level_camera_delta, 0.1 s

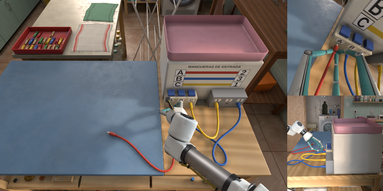R 138 728 473, 3 72 69, 100 1 -6, 6, tips 0 -14 198, 7 7 197, 0 5 196. Camera 771, 0 79 61, 100 0 0

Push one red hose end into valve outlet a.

R500500503500500500546t500535484i461475475m534475476
